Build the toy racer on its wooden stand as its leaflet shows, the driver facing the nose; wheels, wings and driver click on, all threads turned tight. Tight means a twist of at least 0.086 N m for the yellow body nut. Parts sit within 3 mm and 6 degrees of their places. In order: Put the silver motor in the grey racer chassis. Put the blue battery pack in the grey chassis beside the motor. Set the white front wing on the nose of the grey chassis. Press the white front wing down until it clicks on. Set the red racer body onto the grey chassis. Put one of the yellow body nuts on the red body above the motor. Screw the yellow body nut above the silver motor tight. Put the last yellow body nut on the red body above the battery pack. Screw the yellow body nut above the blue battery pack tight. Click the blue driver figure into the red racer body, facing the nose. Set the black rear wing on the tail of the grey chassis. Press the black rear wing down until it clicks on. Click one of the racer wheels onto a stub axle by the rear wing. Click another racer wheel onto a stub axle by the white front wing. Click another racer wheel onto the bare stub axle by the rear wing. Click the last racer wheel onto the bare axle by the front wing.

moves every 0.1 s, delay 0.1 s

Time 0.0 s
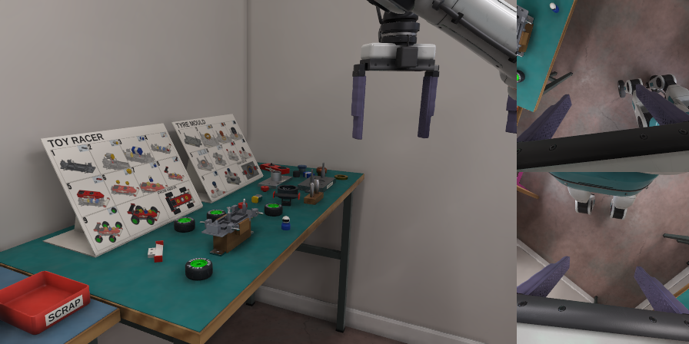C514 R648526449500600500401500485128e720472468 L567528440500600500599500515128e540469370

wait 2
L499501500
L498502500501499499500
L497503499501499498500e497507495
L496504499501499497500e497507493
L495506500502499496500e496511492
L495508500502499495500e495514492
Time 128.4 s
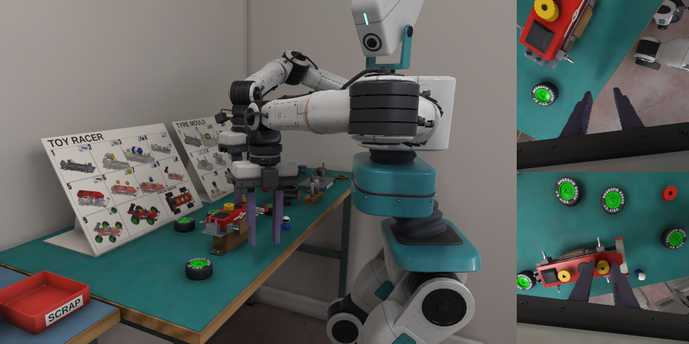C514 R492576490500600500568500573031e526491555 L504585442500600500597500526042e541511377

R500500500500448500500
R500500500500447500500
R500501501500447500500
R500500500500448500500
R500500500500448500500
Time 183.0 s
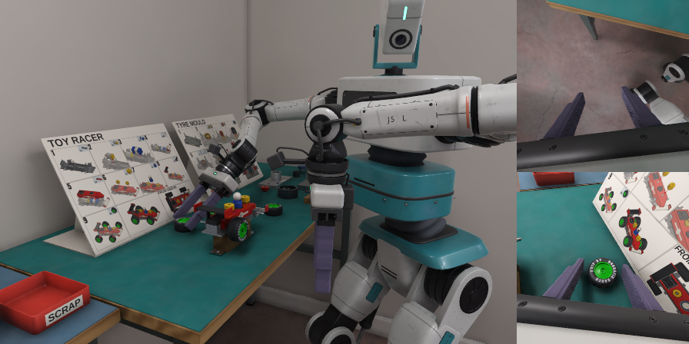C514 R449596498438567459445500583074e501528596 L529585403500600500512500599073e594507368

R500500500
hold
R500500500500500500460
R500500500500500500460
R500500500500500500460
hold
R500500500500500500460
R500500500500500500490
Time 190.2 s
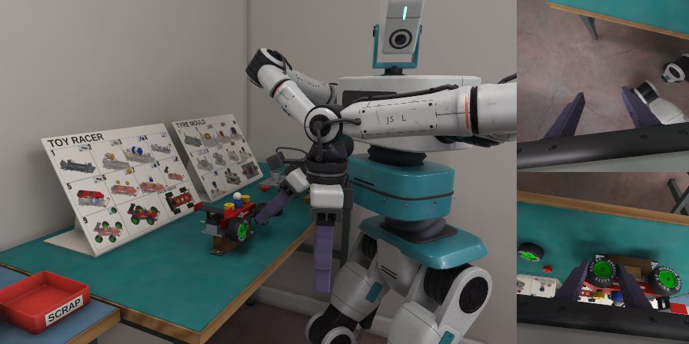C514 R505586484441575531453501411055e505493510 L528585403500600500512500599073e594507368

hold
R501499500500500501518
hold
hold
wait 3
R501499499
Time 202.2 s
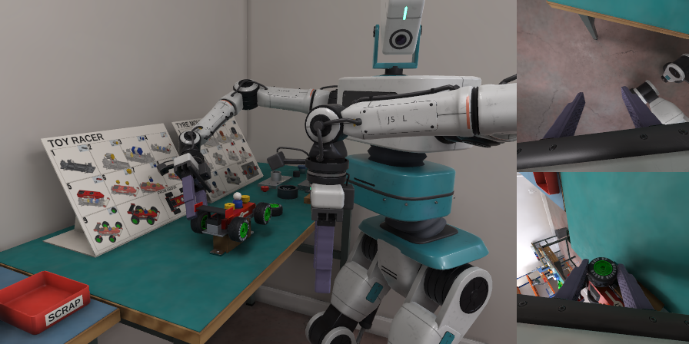C514 R465585468519560422533570563056e491511576 L529585403500600500512500599073e594508368

R508500496
R510500495
R513500495
R516500494
R519500492
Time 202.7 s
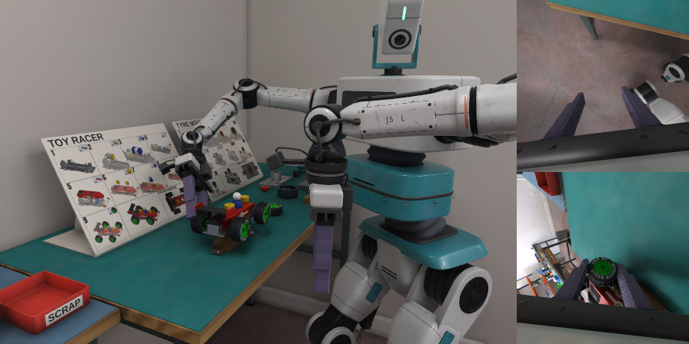C514 R465585468517560422533571562056e491510576 L528585404500600500512500599073e594508368

R521500491
hold
hold
hold
hold
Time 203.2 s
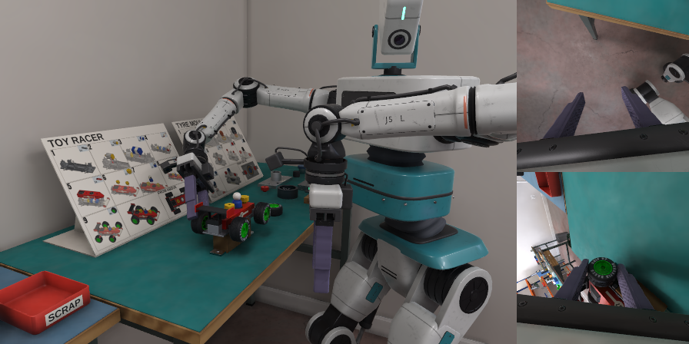C514 R466585467515561422533571562056e492509576 L528585404500600500512500599073e594508368

hold
R515500495
R510500498
R504500500
R499500502
R498500503
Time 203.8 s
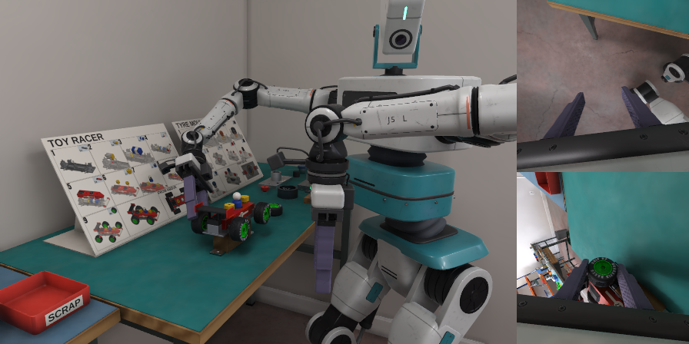C514 R466585467518560422532571563056e491510576 L529585403500600500512500599073e594508368

Re500498499 L500500501
hold
R499499502
R499500501500499500500 L500500499
R499500501500499500518
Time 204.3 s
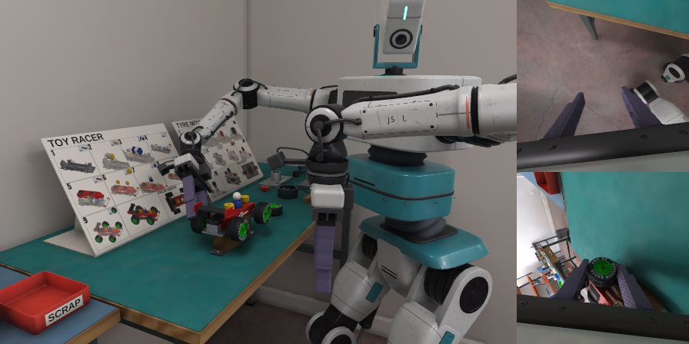C514 R465585468519560422533571562056e491510575 L529585403500600500512500599073e594507368

hold
hold
hold
hold
hold
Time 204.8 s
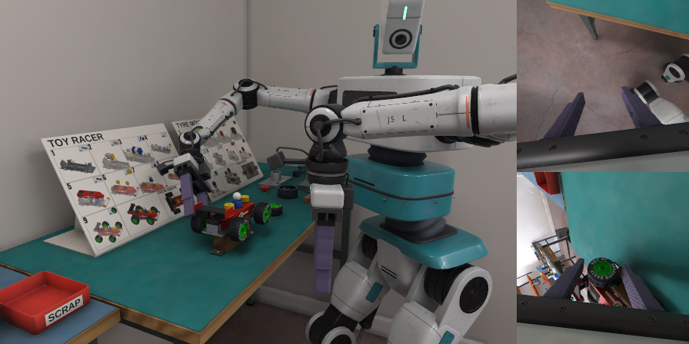C514 R465585468519560422533571563074e491511575 L529585403500600500512500599073e594507368

R500498502
R498491512
R496484523499497502500
R498486527496488509500
R503494526492478516500
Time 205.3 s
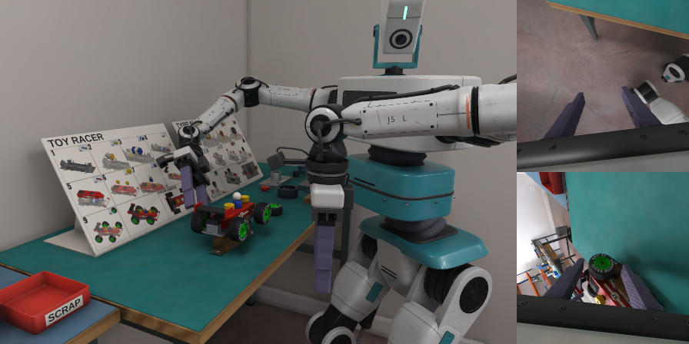C514 R464580475521559422528573563074e493509579 L529585403500600500512500599073e594507368

R506500524490474519500
R507502522490473519500
R508502522490472519500
R508503522490472520500
R511503522489473520500e500506501
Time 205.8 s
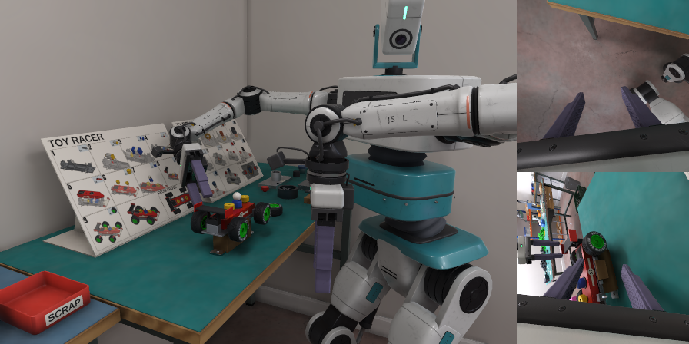C514 R467580488539556427470583547074e494516585 L529585403500600500512500599073e594507368

R514502523488473519500e502504504
R518502525487473518500e503505507
R521503525486473518500e505504511
R526503526484473517500
R529502527483473516500
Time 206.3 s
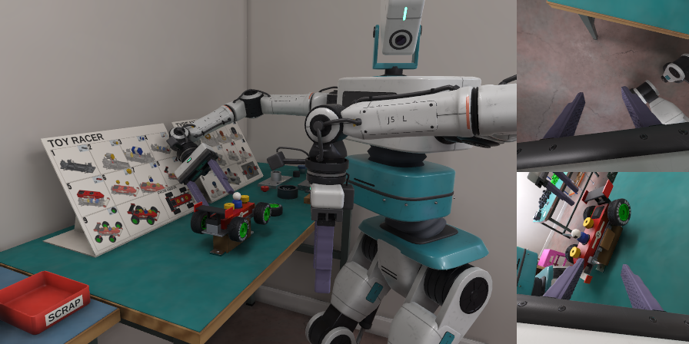C514 R477582502554555436428570500074e496519588 L529585403500600500512500599073e594508368

R533502528482474516500
R536502528482474515500
R539502529481474513500
R541502530481473513500e514500519
R542502530481473513500
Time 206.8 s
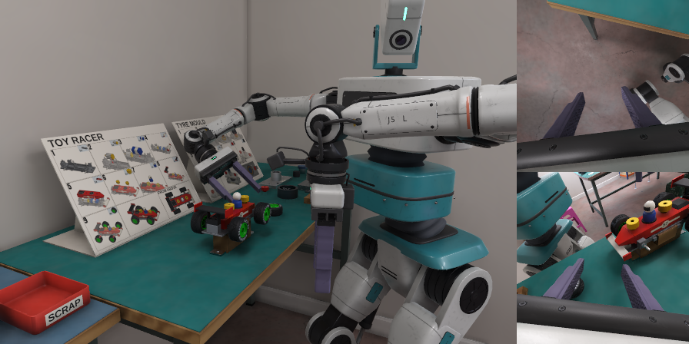C514 R497583518568552448427537442074e503523599 L529585403500600500512500599073e594508368

R541502529481474512500
R536503527483477510500
R528502522486481509500
R516501512492489505500
R505500504
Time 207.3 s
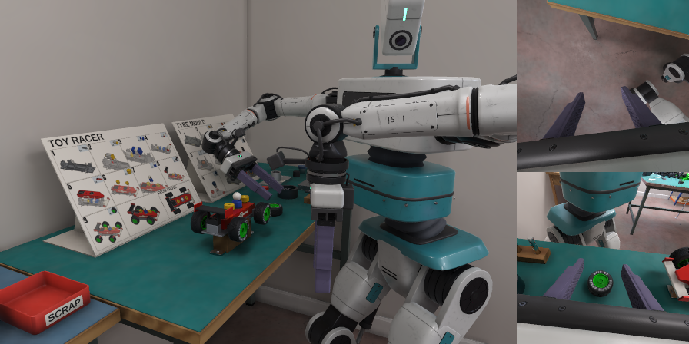C514 R516584532576553462454501411074e512523609 L529585403500600500512500599073e594508368

hold
hold
R497509498
R495518497
R496521498
R499520499
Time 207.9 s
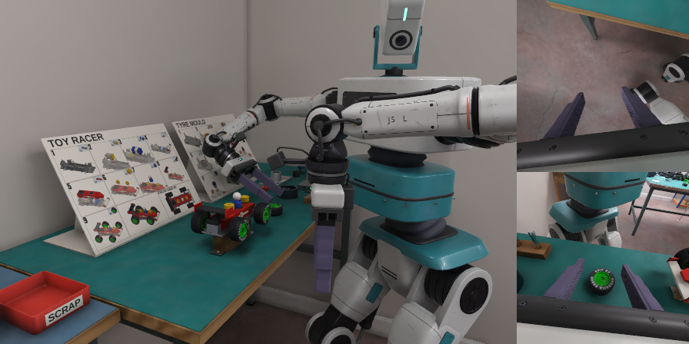C514 R515588532576553462455500410074e511524608 L529585403500600500512500599073e594508368

R500516500
R500511500
R500506500
hold
hold
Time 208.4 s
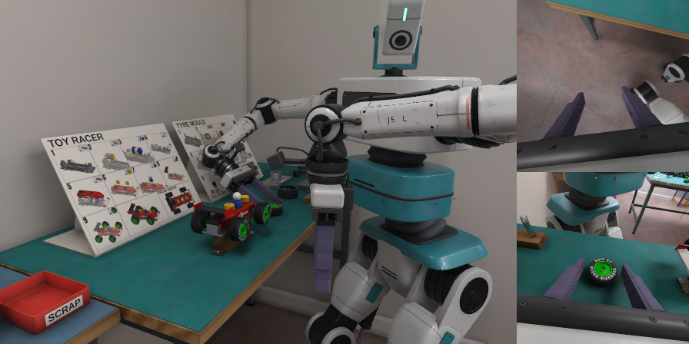C514 R515596531576553462455500411074e509526606 L529585403500600500512500599073e594508368

hold
R500500500500500500460
R500500500500500500460
R500500500500500500460
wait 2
R500500500500500500460
R500500500500500500490
